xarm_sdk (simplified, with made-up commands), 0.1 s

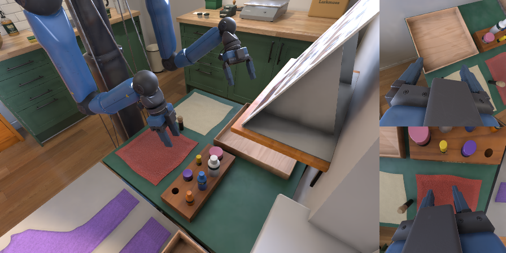R 402 -130 107, 24 6 -97, 24 -97 0, 47. L 480 245 184, 56 -32 -76, -50 -87 0, 94. Base. Camera 781 -453 608, -49 55 -68, 79 61 -7
right.set_servo_cartesian([401.8, -129.7, 106.7, -179.8, -14.3, 13.9])
right.set_gripper_position(424)
left.set_servo_cartesian([479.5, 244.9, 183.8, -179.8, -40.1, -30.3])
left.set_gripper_position(850)
base.move(0.0, 0.0, 0.0)

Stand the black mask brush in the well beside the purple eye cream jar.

right.set_servo_cartesian([367.9, -88.9, 112.4, -179.4, -16.3, 18.3])
left.set_servo_cartesian([479.9, 244.8, 183.5, -179.8, -40.1, -30.3])
base.move(0.1, 0.0, 0.0)
